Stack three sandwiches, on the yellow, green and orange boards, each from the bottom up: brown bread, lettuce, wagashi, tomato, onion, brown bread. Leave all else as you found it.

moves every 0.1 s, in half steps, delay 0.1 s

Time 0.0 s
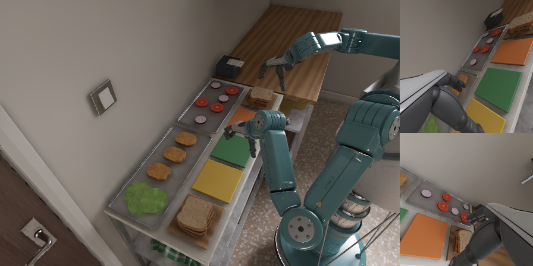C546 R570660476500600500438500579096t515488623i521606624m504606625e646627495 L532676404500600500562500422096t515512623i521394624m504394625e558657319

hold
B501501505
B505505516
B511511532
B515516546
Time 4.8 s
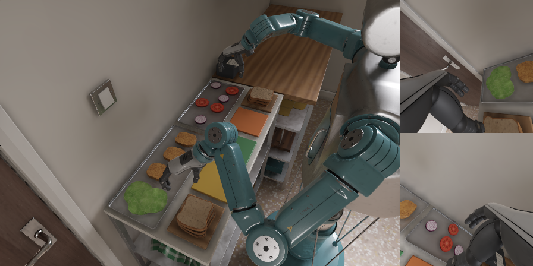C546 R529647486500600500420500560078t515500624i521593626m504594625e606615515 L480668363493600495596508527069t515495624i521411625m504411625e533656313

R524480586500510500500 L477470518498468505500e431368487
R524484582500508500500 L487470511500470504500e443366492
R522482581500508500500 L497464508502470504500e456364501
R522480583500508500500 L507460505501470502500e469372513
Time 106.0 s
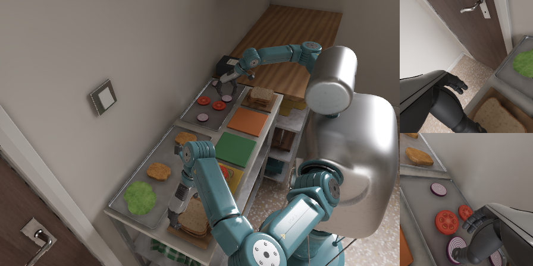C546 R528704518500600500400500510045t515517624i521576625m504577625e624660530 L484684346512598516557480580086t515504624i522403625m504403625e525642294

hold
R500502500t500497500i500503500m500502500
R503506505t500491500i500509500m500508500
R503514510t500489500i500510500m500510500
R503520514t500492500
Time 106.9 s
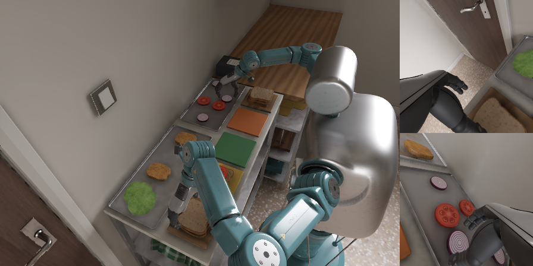C546 R529711522500600500400500510066t515506624i521587625m504587625e625662530 L484684347512598516557480580086t515504624i522403625m504403625e525642294

R500520504
R499514503
R501512502
hold
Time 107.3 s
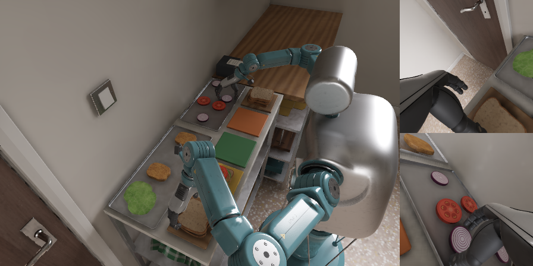C546 R529714522500600500400500510066t515506624i521587625m504588625e625663530 L484684346512598516557480580086t515504624i522403625m504403625e525642294

hold
R500500500498500501500
hold
hold
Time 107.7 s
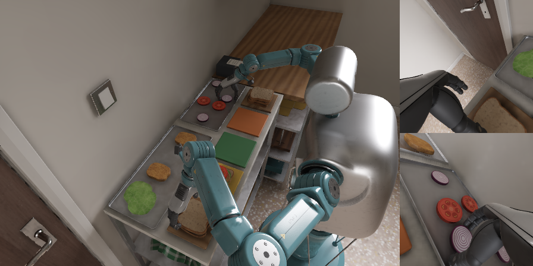C546 R529714522499600499400500510066t515506624i521587625m504588625e625663530 L484684347512598516557480580086t515504624i522403625m504403625e525642294

Rt500506500i500495500m500494500
R500502500501500502500i500489500m500489500
Rt500506500i500494500m500494500
Rt500505500i500495500m500495500
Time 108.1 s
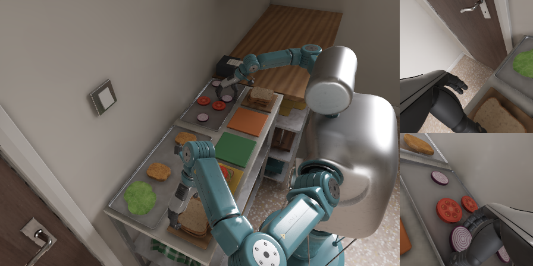C546 R529714522499600500400499510055t515510624i521580626m504580625e626663530 L484684346512598516557480579086t515504624i522403625m504403625e525642294

Rt500502500i500499500m501500500
Rt500505500i500497500m500498500
hold
Rt500506500i500497500
Rm500498500
Ri500497500
Rt501506500
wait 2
R500500500
R500496500
R500488500
R499480498
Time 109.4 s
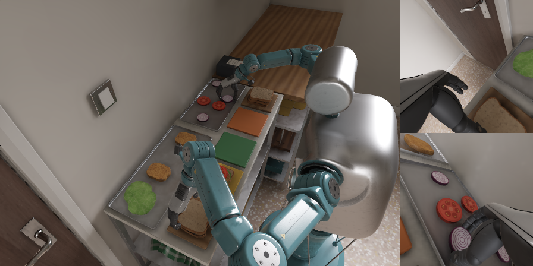C546 R529714522499600500400499510052t515511624i521578626m504579626e626663530 L484684347512598516557480580086t515504624i522403625m504403625e525642294

R500470496
R497464490
R496464478
R495470467
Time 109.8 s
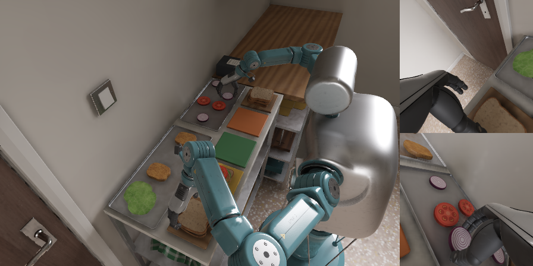C546 R529708521499600500401499510052t515511624i521578626m504579626e625661530 L484684347512598516557480580086t515504624i522403625m504403625e525642294

R497482475
hold
hold
hold
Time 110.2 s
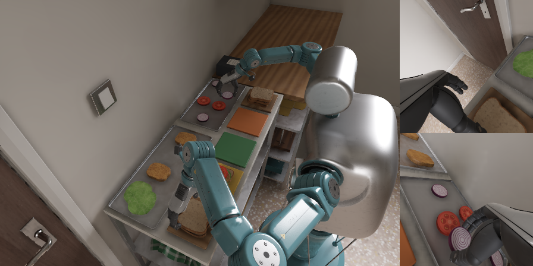C546 R528704517499600500400499510052t515511624i521578626m504579626e624660530 L484684347512598516557480580086t515504624i522403625m504403625e525642294

R496498473 L504504507488500508500t500496500i499505500m500505500
R493496445500498500500 L509508514477498516500
R489494418500494500500 L511510517472498520500t500496500i500505500
R486494402500492500500e457488494 L511510517474498519500t500496500i500504500m500504500
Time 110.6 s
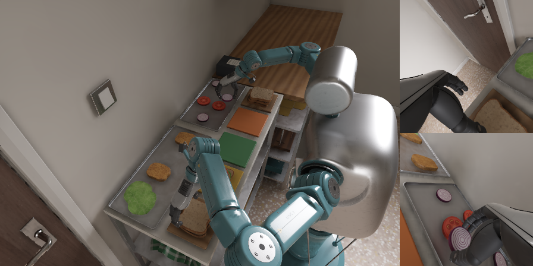C546 R527704507499600500400499508052t515511624i521578626m504579626e621660530 L485686348503600503557496582078t515500625i521407625m504407625e522639299

R484492390500492500500 L511510517474500519500t500496500e479464548
R486492389499492498500 L510510515473500518500i500502500m500501500e483454551
R486494389499490498500 L507506510484498512500t500499500m500501500e489470537
R485492387500490500500 Lt500498500i500502500m500501500e496488515
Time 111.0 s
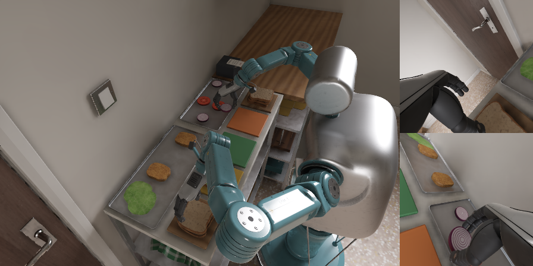C546 R524702485499600500400499502052t515511624i521578626m504579626e608658527 L486687351490599487556516581071t515496625i521410625m504410625e518632308

R484492385500490500500t499506499i500496499m500497499 L500502500500500500500t500495500i500504500m500502500
R485490387500488500500 Lt500499500i500501500m500501500
R485492387499488498500 Lt500501500i500499500
R485492387500488500500
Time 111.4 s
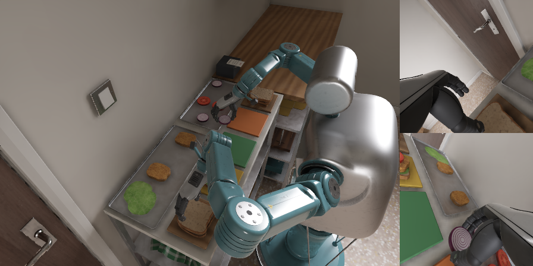C546 R521701464499600500400499495051t515511624i521578625m504578625e596656522 L486688351490599486556517581067t515494625i521413625m504411625e518632308

R483492388500488500500
R486490389498488501500
R485490387498490501500
R485492387500490500500t501506500m500498500
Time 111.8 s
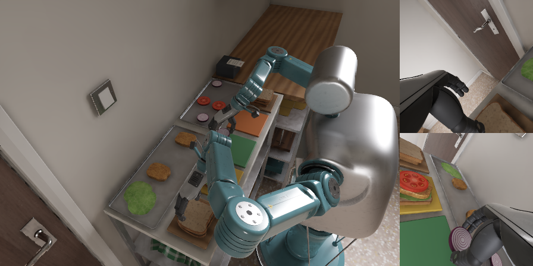C546 R517699437499600500401499486051t514511624i521578625m504578625e575654507 L486688351490599486556517581069t515495625i521411625m504411625e518632308

R483494388500490500500
R483494388500490500500
R484494390500490500500
R484496390500492500500
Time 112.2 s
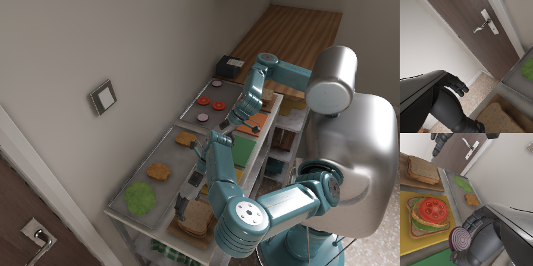C546 R514697416500600500402500480051t515511624i521578625m504578625e565652493 L486688351490599486556517581069t515495625i521411625m504411625e518632308

R487504400498494501500
R489514414498494501500
R493526445
R497530475
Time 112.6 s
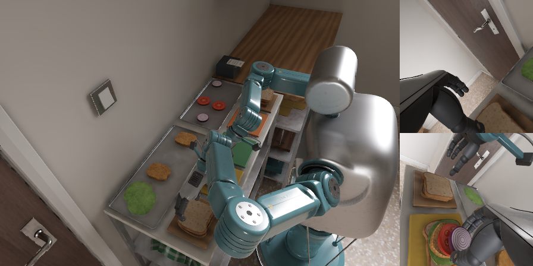C546 R512700396500600500403500475051t515512624i521578625m504578625e556653473 L486688351490599487556517581069t515495625i521411625m504411625e518632308

R499522494
hold
hold
hold
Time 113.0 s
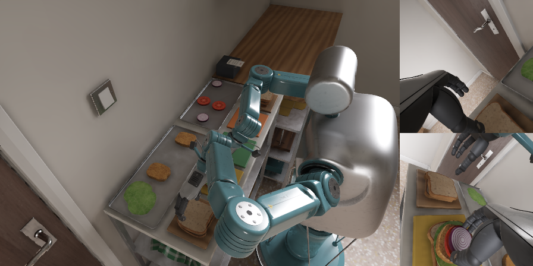C546 R511703395500600500403500475051t515512624i521578625m504578625e556654472 L486688351490599487556516581069t515495625i521411625m504411625e518632308

Rt501504500i499498500
R500496500t500501500i500499500m500499500
R500492500t500499500i500501500m500501500
R500484504t500499500m500502500
R507468519500504500500t500498500i500502500m500503500
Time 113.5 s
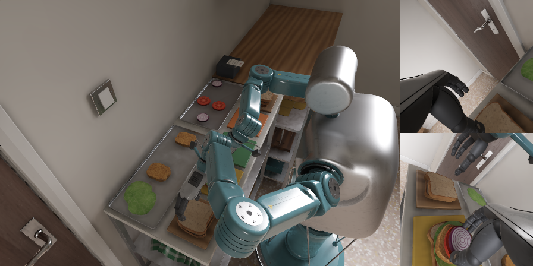C546 R511702395500600500403500475054t515510624i521579625m504579626e556653473 L486688351490599487556516581069t515495625i521411625m504411625e518632308

R517454539500508500500t500498500i500503500m500503500e516452532 L502502504
R530462566499516498500t500495500i500507500m500507500e527446556 L513512522
R539478590498522496500t500497500e537460575 L526526543
R546488602498528496500 L532540556
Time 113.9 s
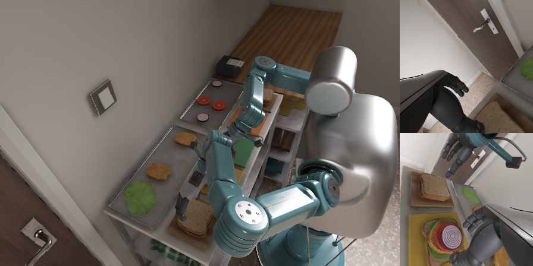C546 R516694405500600499401500483062t515507624i521584625m504584626e561645483 L488689353490599487556516581069t515495625i521411625m504411625e516631313

R546492602498530496500i500502500 L530548552
R545492601498534496500 L520534532
R545492601497536495500
R544492599497538495500t500501500
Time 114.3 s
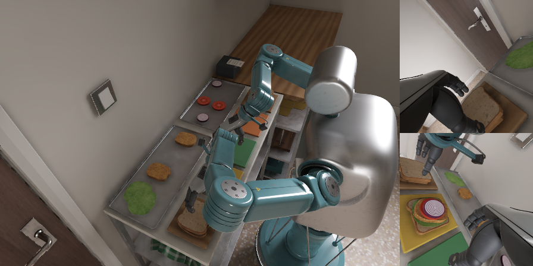C546 R525692426502600497400502506066t515506624i521587625m504587626e571643500 L493697362490599486556517581069t515495625i521411625m504411625e511631322

R542492595497538495500
R541494593498538496500
R540494592498538496500
R539494590497538495500
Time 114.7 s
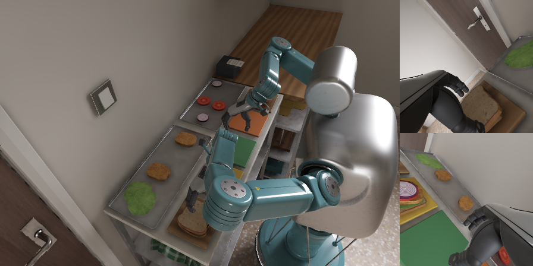C546 R534691446502600493405505532065t515507624i521587625m504587626e584642512 L493697362490599487556516581069t515495625i521411625m504411625e512631321

R539494588497538495500
R539494588498538496500
R539494588498538496500
R539492588498538496500
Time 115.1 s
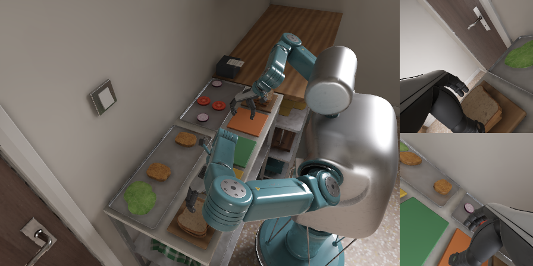C546 R542689465503599490418508557065t515507624i521587625m504587626e598644521 L493697362490599487556516581069t515495625i521411625m504411625e512631321

R539492588497538495500e574500528
R539492590497538495500
R540494592498538496500
R543494597498538496500
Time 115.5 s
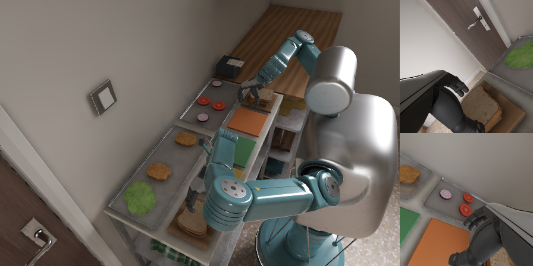C546 R551688483503599487437512577065t515507624i521587625m504587626e614646527 L493697362490599487556516581069t515495625i521411625m504411625e512631321

R544492599498538496500
R545492601498536496500
R545492601498534496500
R545492601498530496500
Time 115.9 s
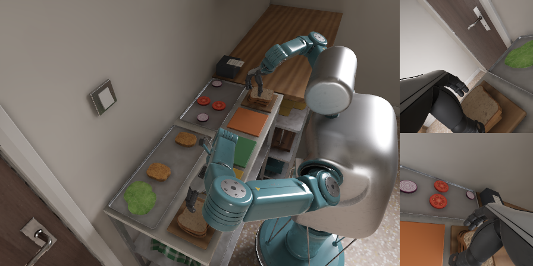C546 R560686504501599484460515590065t515507624i521587625m504587626e631650529 L493697362490599487556516581069t515495625i521411625m504411625e512631321

R544492599498526496500
R539494590499522498500
R534494575500518500500
R519496544
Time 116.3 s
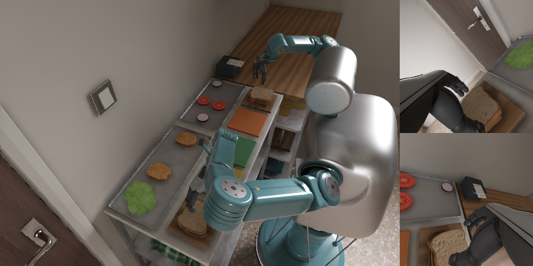C546 R569685523499598482477517596065t515507624i521587625m504587626e643654528 L493697362490599487556516581069t515495625i521411625m504411625e512631321

R508500516
hold
R499500498
hold
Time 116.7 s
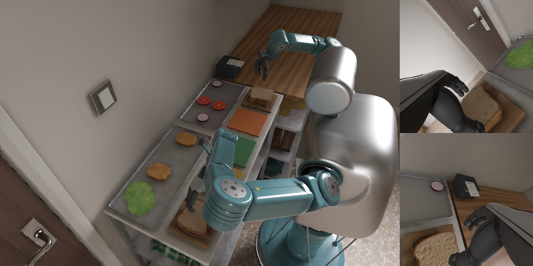C546 R571684527499598483479517596065t515507624i521587625m504587626e644655528 L493697362490599487556516581069t515495625i521411625m504411625e512631321

hold
L499532498
L496558497
L495556494
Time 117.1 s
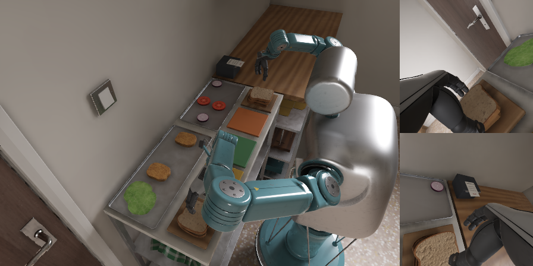C546 R570684527499598483479517596065t515507624i521587625m504587626e644655528 L493703362490599486556517581069t515495625i521411625m504411625e510634322

L495532489e497508499
L493514481e505504487
L489504477
L486500471
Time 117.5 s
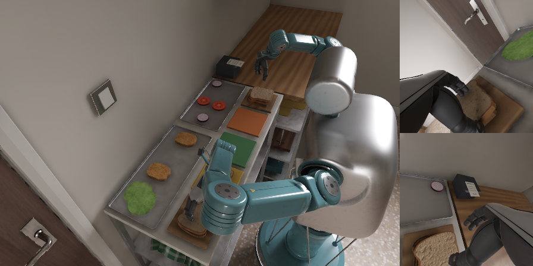C546 R570684527499598483479517596065t515507624i521587625m504587626e644655528 L491707358491599487556516581070t515496625i521411625m504411625e510636320

L487498473
L493490486
L499484498
L502488504
